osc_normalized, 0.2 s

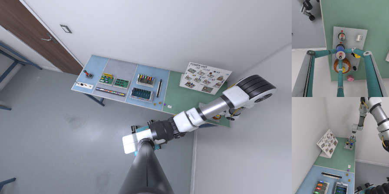R 48 -705 943, 2 -3 -100, 47 -88 4, 28, tips 0 -19 198, 17 11 199, -19 11 199. Base. Camera 33 -28 1927, 35 -9 -93, -27 -96 -1

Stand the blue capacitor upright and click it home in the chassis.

[0.005, 0.005, -0.025, 0.001, 0.000, 0.020, 0.85, 0.000, 0.000, 0.000, 0.000, 0.000, 0.000, 0.000, 0.000, 0.000, 0.000, 0.000, 0.000]
